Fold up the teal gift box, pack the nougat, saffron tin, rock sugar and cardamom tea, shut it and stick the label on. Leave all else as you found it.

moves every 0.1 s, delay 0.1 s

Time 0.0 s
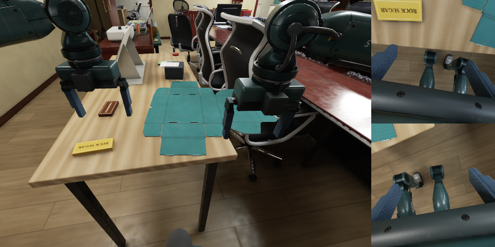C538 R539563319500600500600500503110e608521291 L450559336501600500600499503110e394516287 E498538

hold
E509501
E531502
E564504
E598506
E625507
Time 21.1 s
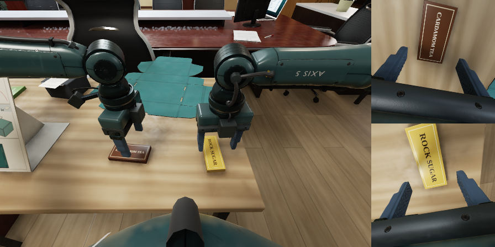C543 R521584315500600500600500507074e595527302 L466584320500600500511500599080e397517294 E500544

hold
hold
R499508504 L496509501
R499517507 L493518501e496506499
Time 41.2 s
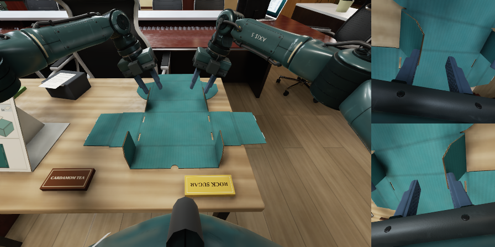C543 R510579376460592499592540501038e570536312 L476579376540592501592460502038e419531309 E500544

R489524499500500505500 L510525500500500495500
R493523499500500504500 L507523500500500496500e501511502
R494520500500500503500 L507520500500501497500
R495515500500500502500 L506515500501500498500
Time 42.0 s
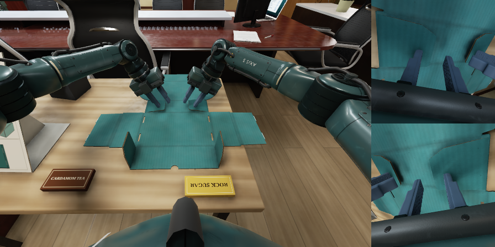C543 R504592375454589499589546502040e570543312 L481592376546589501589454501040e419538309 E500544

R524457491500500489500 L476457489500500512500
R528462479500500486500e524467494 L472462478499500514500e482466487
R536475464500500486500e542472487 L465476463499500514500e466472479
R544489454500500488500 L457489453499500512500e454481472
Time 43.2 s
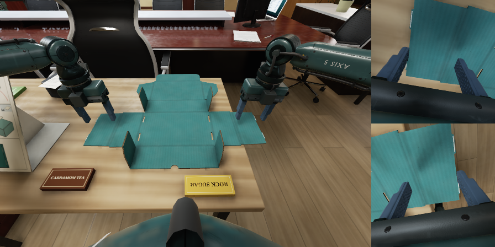C543 R556592349493600500600507501075e610534293 L430592348507600500600493501075e385528286 E500544

hold
R500500500
R499502500 L500501500
R500507500 L500507501
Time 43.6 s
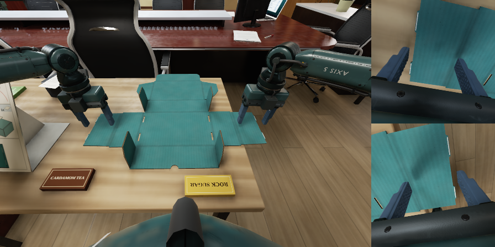C543 R556593349493600500600507501075e610534293 L430593348507600500600493501075e385528286 E500544

R500513500 L499514501
R500514500 L499514501
R499509500 L500509500
R497504500 L503503500
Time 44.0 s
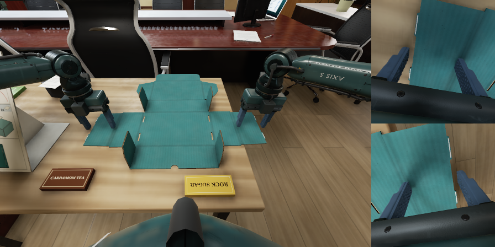C543 R556598349493600500600507501075e610536293 L429597348507600500600493502075e385530286 E500544

R494502500 L506502500
R494500500 L507502500
R495499500 L507501500
R498496501 L505499500
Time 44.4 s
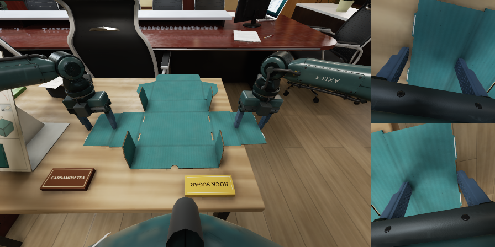C543 R554598349493600500600507501075e609536294 L431598348506600500600494502076e386530287 E500544

R499493501 L503495500e501495500
R498489500 L504490500
R497486499 L504486500
R494482500 L506482500
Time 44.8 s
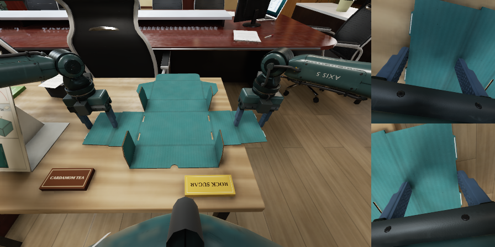C543 R554595349493600500600507501076e609535294 L431595348506600500600494502076e386528287 E500544

R491480500 L509479500
R487478500500500503500e495488503 L514477501500501497500
R482477500500500505500 L519476501500501494500
R476476500500500509500 L524476501500500491500
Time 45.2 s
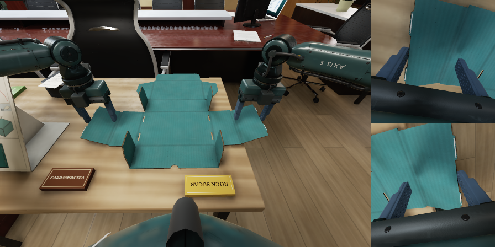C543 R551586349492600500600508501076e607530295 L434586348508600500600492501077e387525287 E500544

R472478500500499512500 L528478501500500488500
R468482500500499515500 L534482501500500485500
R466487500500500515500 L536487500501500484500e501500501
R465494500500500515500 L536494500501500484500
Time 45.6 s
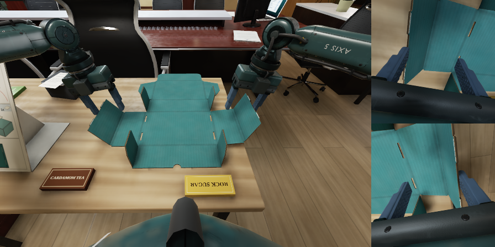C543 R540578349476597500597524501075e605531296 L446578349524597500597476502075e388524288 E500544

R466500499500500515500 L534500500500500485500
R472511499500500512500 L528511501500500488500
R479519500500500508500 L522519501500500492500
R485523500500500506500 L515522500500501494500
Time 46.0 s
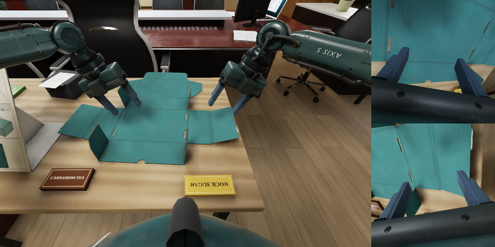C543 R527579349458591500591542501075e604536298 L459580349542591500591458502075e389529290 E500544

R490522500500500504500 L510521499500500496500
R494516499500500503500 L506516499501500497500
R499509499500500500500 L501509500501500499500
R513495500500500494500 L487495501500500506500
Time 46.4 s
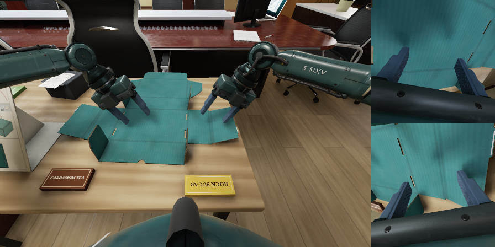C543 R523587349453588499588547501075e604540298 L463587348547588501588453501075e389533291 E500544

R528485501500500487500e503480498 L472486500499500513500e499483496
R537494501501500483500e503480497 L463494499500500517500e499482496
R537513500500500481500 L463513499500500519500
R523529500500500482500 L477529499499500519500
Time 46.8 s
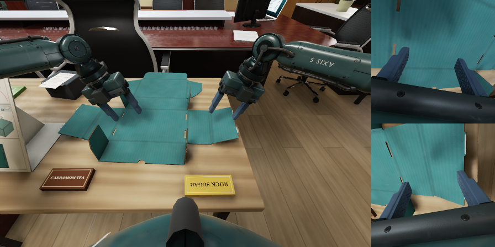C543 R534586349471596500596529501075e605534297 L451586349529596501596471501075e389527290 E500544

R507533501500500484500 L493533500500500517500
R498525500500500488500 L502525500500500512500
R495512500500500493500 L505513500500500507500
R494503500501500497500 L506504500
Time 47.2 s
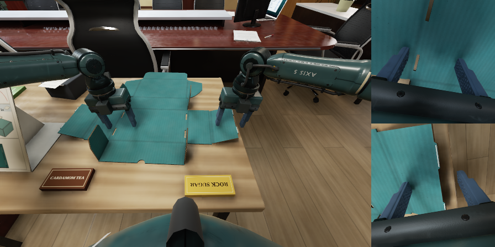C543 R538597349491600500600509501075e599535301 L448596349508600500600492501076e394528294 E500544

R493501500500500499500 L508503500
R496496500500500502500 L506498500500501496500
R497490500500500506500 L505492500500500492500
R498484500500500511500 L503485500500500488500
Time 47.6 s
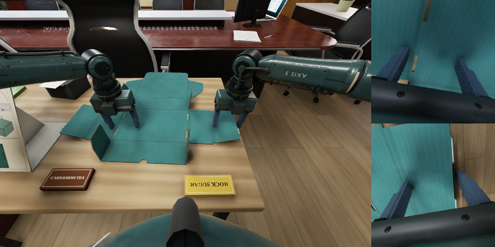C543 R535596349491600500600509501075e599535301 L450596348509600500600491501075e394528294 E500544

R496480500500500515500 L504479500500500484500
R493478500499500518500 L507477500500500482500
R490477500499500518500 L510477500500500482500
R488478500500500515500 L512478500500500484500e492501492
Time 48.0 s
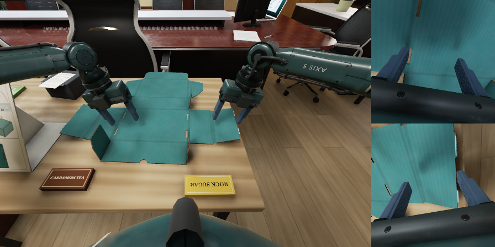C543 R533587349469595499595531501075e605536297 L453587348531595500595469501075e388530289 E500544

R486480500500500511500 L514480500500500489500
R485483500500500506500 L515483501500500494500
R486487500 L515487501
R490493500 L509493501
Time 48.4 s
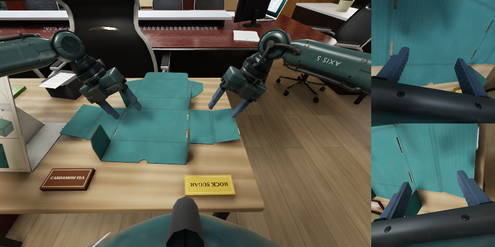C543 R527579349456590500590544501075e605536297 L458580348544590500590456501075e388529290 E500544

L504497500
hold
L500500500
R499499499 L499500499
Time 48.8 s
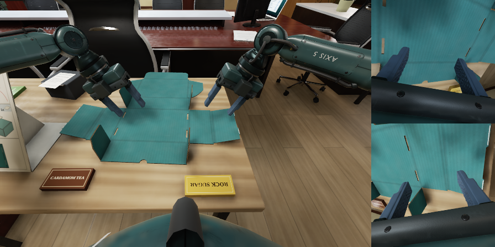C543 R526578349456590500590544501075e604535297 L460578349544590500590456501075e389528290 E500544

R489495497500501498500 L495495496500500503500
R477490493500501495500e484487510 L490489490500501506500
R466486487500501491500e473479515 L484485481500502509500
R461485481500502489500e467476516 L480486472500502512500
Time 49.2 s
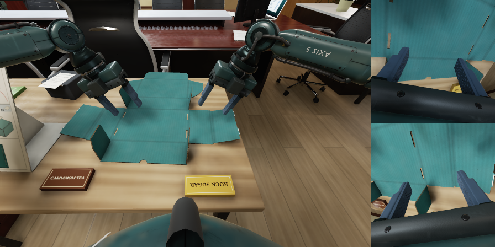C543 R517575346463593500593537500075e598531301 L456574344537593500593463500075e387525287 E500544

R462489471500502489500e468477513 L479490466500503513500
R466495463500502489500 L482497463500503513500
R470501458500502489500 L485510465500502512500
R473508458500502489500 L489522471500502510500
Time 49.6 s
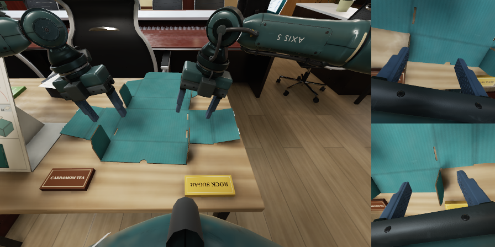C543 R502572331479598501598521497075e585522306 L448574330519598500598481496075e382523280 E500544

R479524470499502492500 L495531483e496506496
R486539483 L500535493e499508501
R492540492 L502530498
R496532497 L503522500
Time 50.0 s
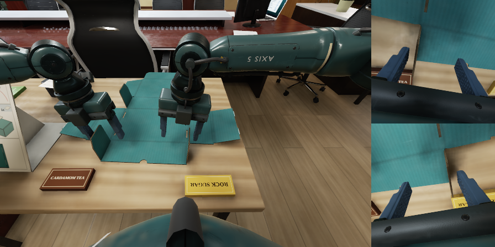C543 R496585322486599500599514495075e577525309 L447587325514599499599486495075e381526279 E500544

R497527499 L503521500
R497525500 L503523500
R498520501 L502520500
R500515500 L500514499
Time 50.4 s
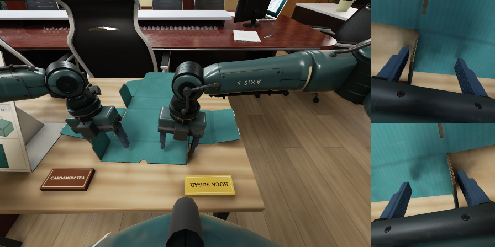C543 R494596322486599500599514495075e576530310 L448596325514599499599486495075e381529281 E500544

R500507500 L500508499
R500503500
L500504500499500500500
R500503500500500500500
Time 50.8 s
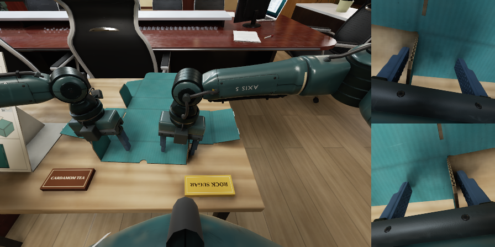C543 R494597323486599501599514495075e576531311 L448597325513599500599487495075e382530282 E500544

hold
hold
R498500500 L501501499
R496498499 L503498499
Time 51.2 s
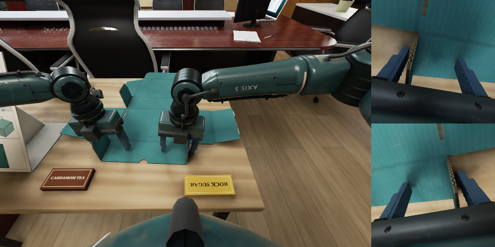C543 R494597323487599501599513495075e575531311 L448597325513599500599487495075e382529282 E500544

R493497499 L506498499
R493498500 L507498500
R495499501 L505499500
R499500500 L503500500
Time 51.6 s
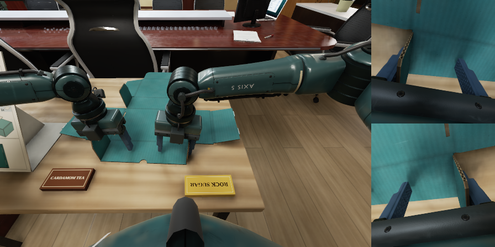C543 R492596322487599501599513495076e573531311 L450596325513599499599487495076e382529283 E500544

R506500499500499501500 L509500498
R513500497500498501500 L517500496500499499500e507495508
R518500497500498501500e518496495 L521500494500498499500
R519500496500498501500 L522500494500498499500
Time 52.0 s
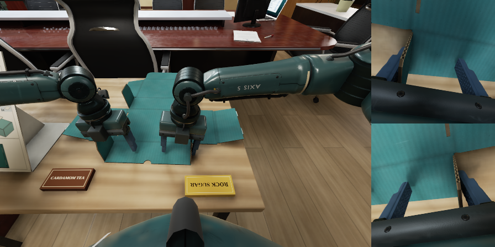C543 R497596322487599501599513497076e578530310 L455596324513599499599487497076e385528286 E500544

R519500496500498501500 L523500494500498499500
R519500496500498500500 L523500494
R519500496500498500500 L523500493500499499500
R519500496500498501500 L522500494500498499500
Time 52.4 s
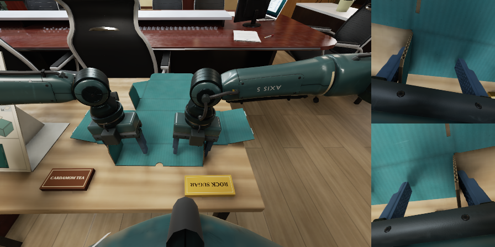C543 R506596320487599500599513499076e586529307 L464596321513599500599487499076e390527290 E500544

R517500497499498501500 L520500495500498499500
R515500497 L517499496
R512499498 L507498497
R510497502 L497497502
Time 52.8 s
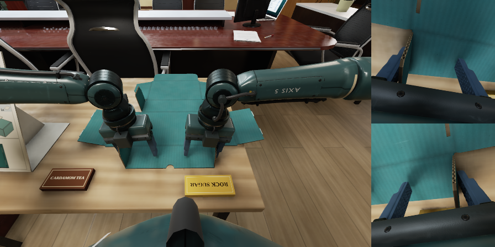C543 R512596319487599500599513501075e593530304 L470596319513599500599487501075e393526294 E500544

R507492518 L493493518500499500500
R505488536500500499500 L494488535e508493505
R508485550 L490484549500500501500
R516483555500500498500 L481483555500500502500
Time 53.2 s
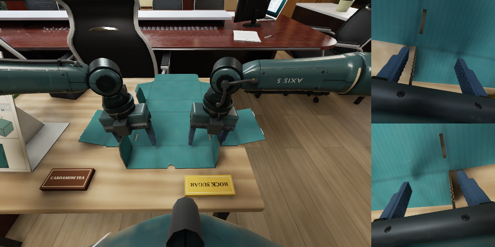C543 R515591332487599499599513501075e592529304 L466591332513599500599487502075e395525295 E500544

R536486544500500498500 L462487544500500502500
R554492529501500498500e525496486 L445492528501500503500
R565496520501500498500e533497480 L435496517501500503500e476501479
R564498515500500497500 L435498512500500503500e478502479
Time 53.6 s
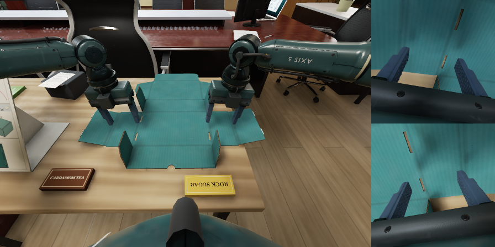C543 R535587347490599500599510501075e600528300 L446587346510600500600490501075e390525291 E500544

R556503509500500497500 L443503507e481504481
R542506504 L457506502500500502500
R525505501500500498500 L476505500
L492502500
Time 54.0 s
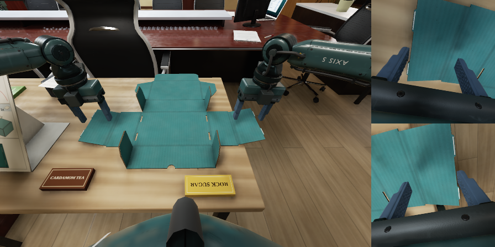C543 R554589349493600500600507501075e608529293 L428588348508600500600492501075e384527284 E500544

L499501500500500501500
hold
R500502500 L501501500
R499510500 L501509501
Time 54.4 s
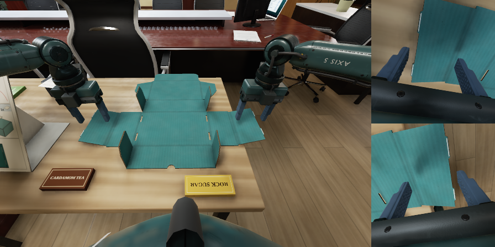C543 R554589349493600500600507501075e608529294 L427589348507600500600493501075e384527284 E500544

R498517499 L502517502500501500500
R496514500 L504515502
R494507500 L506507500
R494501500 L506501500
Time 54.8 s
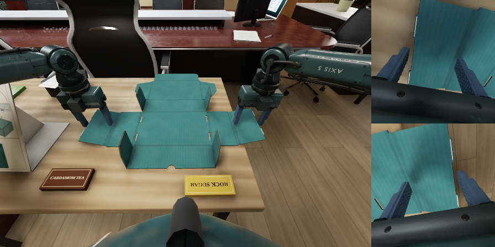C543 R552594349493600500600507501075e607531294 L429594348507600500600493501075e385529286 E500544

R496498500 L505498500
R496492500500501499500 L504493500500500501500
R494487500500501498500 L506488500500500502500
R490485500500500496500 L510484500500500504500
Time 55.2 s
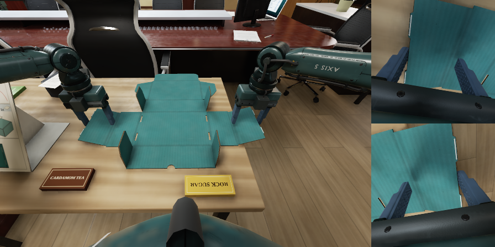C543 R551591349495600500600505500075e606530296 L430591348505600500600495501076e386528287 E500544

R487484500500500494500 L513483501500500506500
R483484500501500493500 L517484501500500507500
R481487500501499492500 L519486501500500508500e518484513
R477489500500499492500 L523489501500500508500
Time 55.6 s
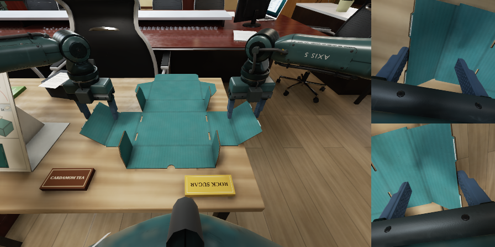C543 R545585349506600500600494500076e599525300 L436585349494600500600506501076e392523291 E500544

R474491500500500494500 L526491501500501507500
R470494500500500497500 L529494501
R470498500 L530497501500500499500
R470501500500500506500 L530501501500500493500
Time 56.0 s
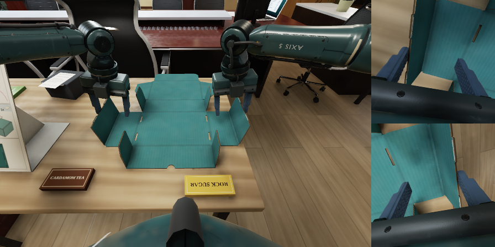C543 R534582349513599500599487501075e588523305 L447582349488599500599512501076e400519297 E500544

R471504500500500512500e498506502 L529504500500500488500
R475508500500500517500e507509499 L525508500500500484500
R478513499500500519500 L522513500500500482500
R484516500500500518500 L516516500500500482500
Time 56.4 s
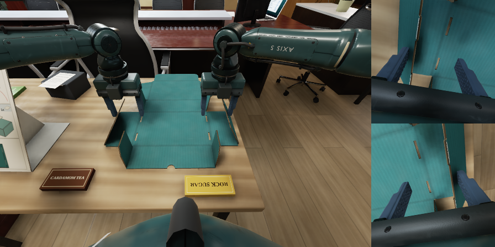C543 R523584349492600500600508500075e589526305 L458585349508600500600492501075e399524298 E500544

R488516500500500516500 L512516500500500484500
R493513500499500512500 L507513500501500488500
R498508500499500508500 L502508500500500492500
R514494500 L486493500500500496500e489497490
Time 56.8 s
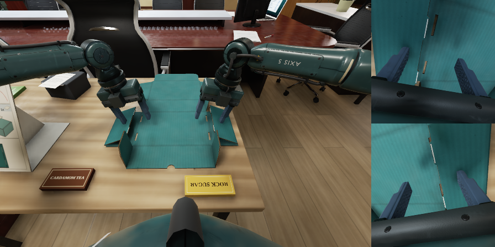C543 R520589349474597499597526500075e594533304 L462589349526597500597474500075e395530296 E500544

R530482500500500500500 L470482500500500500500
R539491500500500495500 L461490499500500505500
R538509501500500492500 L462509499499500508500
R525527501500500489500 L475527500499500511500
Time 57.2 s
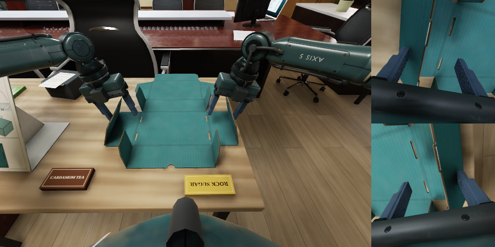C543 R534587349479598500598521500075e602531299 L448587349521598500598479501075e389528290 E500544

R509532500500499489500 L491532500500500511500
R500522499500499493500 L500522500500500507500
R500508500 L500509500500500503500
L500500500
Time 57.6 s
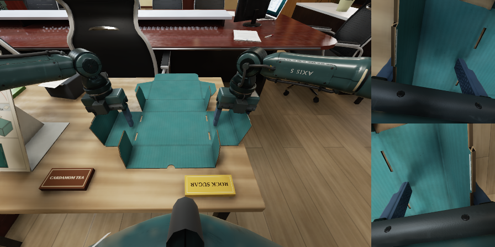C543 R536596349489599500599511501075e599533300 L445596349511599500599489501075e391530292 E500544

hold
R499501500500500499500 L501500500
R497503500500500498500 L503502500500500502500
R494505500500500496500 L505505500500500504500
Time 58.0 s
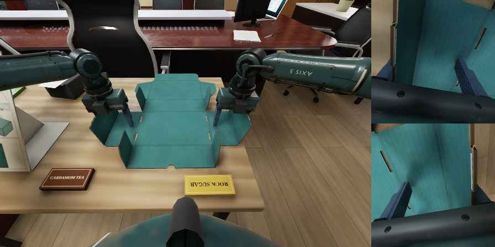C543 R535596349491600500600510501075e599533301 L446596349510600500600490501075e392530293 E500544

R494504500 L506504501
R494501500 L506501501
R496495500500500503500 L504495500500500497500
R497489500500500507500e508496495 L503490500500500493500
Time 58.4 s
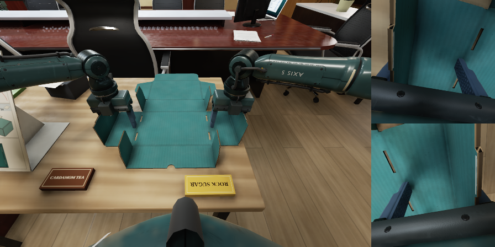C543 R533596349492600500600508501075e596533302 L448596349508600500600492501075e393530294 E500544

R498483500500500511500 L502484500501500489500
R496480500500501515500 L504480500500500485500
R492478500500500518500 L508477500500500482500e486501486
R489477500500500518500 L511477500500500482500e490501490
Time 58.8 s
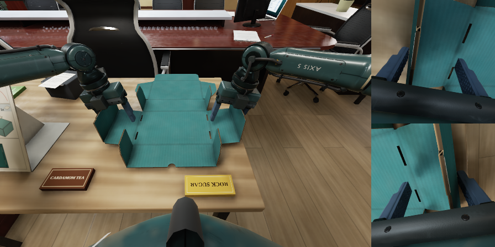C543 R532589349472596500596528500076e603534298 L449589349527596500596473501077e388531289 E500544

R485477500500500516500 L515477500500500484500e494501494
R481479499500500512500 L519480501500500487500
R479484499500499507500 L521485501
R480490500 L521490500500501496500
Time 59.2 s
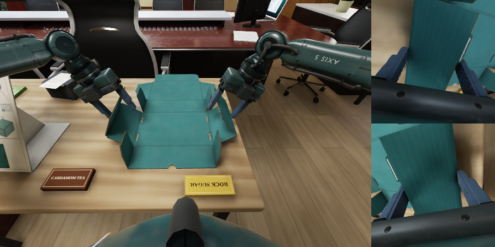C543 R527580349458591500591542501076e605534297 L453580349542591501591458501077e387530288 E500544

R486497500 L517497500
hold
hold
hold
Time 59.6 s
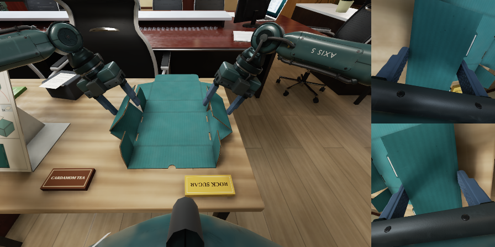C543 R525577349458591500591542501076e603533298 L456577349542591501591458501076e388529289 E500544

R511498500499500494504 L491499500500501506504
R525488500500500486460 L478489499499501515519
R527469502501500483460 L472470495500503518500
R516459503500500486460 L476460490501508517500e504473496
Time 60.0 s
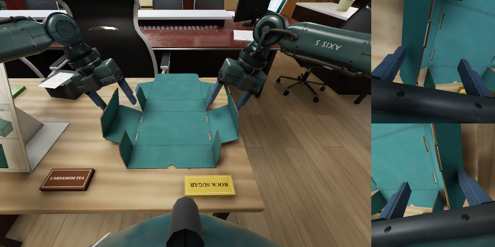C543 R532572349473596500596527501069e602527298 L449571348526597500597474499095e389524289 E500544

R486472507500500496460 L488470487503519511500e503479496
R457491511500500506460 L501487484503529506500
R442505512499500511460e469507518 L508498481502534504500
R439510511500500512460e468508517 L511501479502534503500
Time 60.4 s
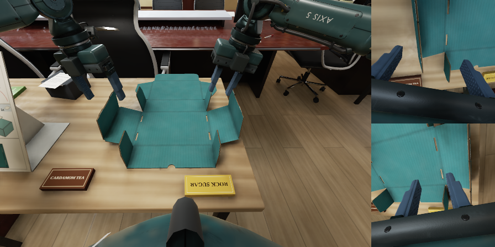C543 R519565353470595499595530501033e591524303 L448564341514599498592487463095e390519288 E500544

R442516507500500512467 L512502478502534503500
R443521505500500512500 L512503478503535503500
R446525503500500511500 L511503479503534503500
R446528502501500510500 L511503479502534503500
